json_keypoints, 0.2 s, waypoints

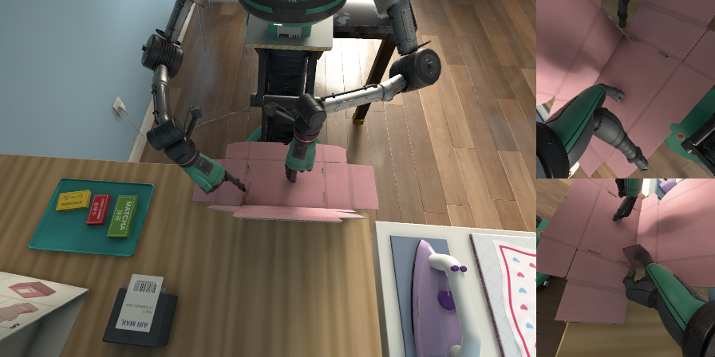R 517 -184 858, -7 -23 -97, 27 93 -24, 0, tips 31 83 87, 28 143 97, 6 41 64, -10 38 59, -24 37 54. L 410 58 843, -46 14 -88, -84 25 48, 96, tips 17 31 114, 20 -108 123, 4 -103 125, -10 -38 59, -26 -36 54. Base. Camera 861 28 1551, -47 -6 -88, -10 99 -2
{"right": {"points": [525.2, -155.8, 974.4, 514.3, -193.0, 860.4, 519.7, -174.4, 855.5], "thumb": [31.4, 83.3, 87.4], "index": [28.0, 142.6, 97.2], "middle": [5.7, 40.7, 63.8], "ring": [-9.8, 37.9, 58.7], "little": [-23.9, 37.1, 54.3]}, "left": {"points": [464.2, 41.4, 948.3, 360.7, 73.0, 870.5, 458.3, 43.5, 815.2], "thumb": [17.5, 30.7, 114.4], "index": [20.4, -107.6, 123.5], "middle": [4.2, -103.2, 125.0], "ring": [-9.9, -37.5, 58.7], "little": [-26.4, -36.0, 54.4]}, "base": [0.0, 0.0, 0.000]}

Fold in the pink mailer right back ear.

{"right": {"points": [536.9, -129.8, 965.6, 525.5, -166.5, 851.4, 531.3, -148.0, 846.7], "thumb": [31.3, 83.3, 87.3], "index": [26.4, 145.6, 94.2], "middle": [5.7, 40.1, 64.0], "ring": [-9.7, 37.3, 59.3], "little": [-23.7, 36.7, 54.9]}, "left": {"points": [465.6, 41.1, 938.7, 359.3, 73.6, 865.1, 454.7, 44.2, 805.9], "thumb": [17.2, 31.6, 113.8], "index": [23.3, -104.1, 125.1], "middle": [6.1, -114.9, 123.7], "ring": [-9.6, -37.1, 58.9], "little": [-26.2, -36.2, 54.6]}, "base": [0.5, -0.4, 0.000]}
